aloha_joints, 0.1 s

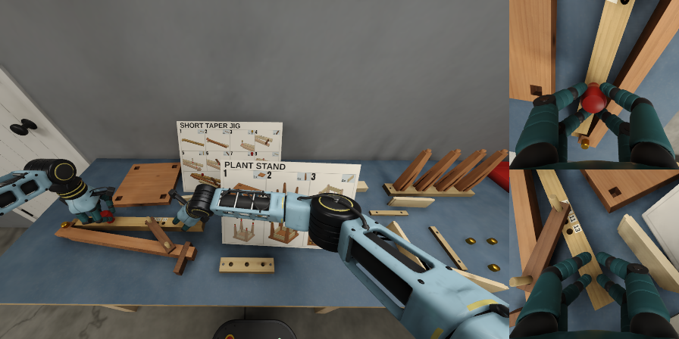R joints 65 -10 -92 67 55 -49 109, 447 245 61, 25 52 -82, 90 -43 0, 5, tips 19 -11 131, 19 10 131, -19 11 131, -19 -12 131. L joints 76 78 -92 80 90 -74 16, 444 522 77, 0 0 -100, -97 -25 0, 16, tips 19 15 130, 19 -17 131, -19 -9 129, -19 6 131. Torso joints 736. Base. Head 0 45. Camera 133 3 618, 71 0 -71, 0 -100 0
[1.325, 1.369, -1.604, 1.394, 1.566, -1.290, 0.276, 0.14, 0.019, 0.015, 0.130, 0.019, -0.017, 0.131, -0.019, -0.009, 0.129, -0.019, 0.006, 0.131, 1.133, -0.173, -1.602, 1.173, 0.963, -0.863, 1.899, 0.05, 0.019, -0.011, 0.131, 0.019, 0.010, 0.131, -0.019, 0.011, 0.131, -0.019, -0.012, 0.131, 0.736, 0.000, 0.000, 0.000, -0.001, 0.787]

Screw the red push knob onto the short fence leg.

[1.308, 1.364, -1.581, 1.398, 1.560, -1.300, -0.370, 0.01, 0.019, 0.009, 0.128, 0.019, -0.002, 0.125, -0.019, 0.000, 0.125, -0.019, -0.007, 0.124, 1.122, -0.176, -1.608, 1.159, 0.960, -0.848, 1.895, 0.05, 0.019, -0.011, 0.131, 0.019, 0.011, 0.131, -0.019, 0.011, 0.132, -0.019, -0.015, 0.132, 0.735, 0.000, 0.000, 0.000, -0.004, 0.785]
